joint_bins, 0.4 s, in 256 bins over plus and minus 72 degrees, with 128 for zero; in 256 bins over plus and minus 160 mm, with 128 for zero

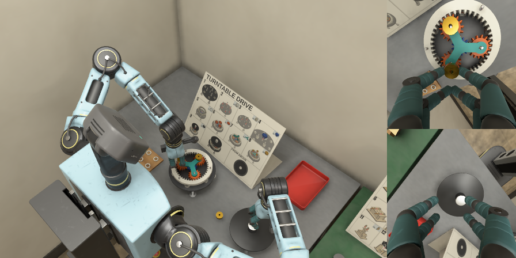R joints 118 80 -125 130 -91 81 93, 363 -296 151, 0 0 -100, -71 70 0, 46, tips 19 -31 131, 19 31 131, -19 31 131, -19 -31 131. L joints 119 31 -127 130 95 -63 150, 338 109 130, 4 7 -100, -50 -86 -8, 21, tips 19 18 131, 19 -19 130, -19 -6 126, -19 6 126. Torso joints 672. Base. Camera -137 -506 1310, 42 45 -79, 69 -72 -4

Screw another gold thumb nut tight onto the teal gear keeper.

128 128 128 128 128 128 128 105 128 128 128 128 128 128 128 128 128 128 128 128 128 128 128 128 128 128 128 14 128 128 128 129 128 128 128 128 128 128 128 128 128 128 128 128
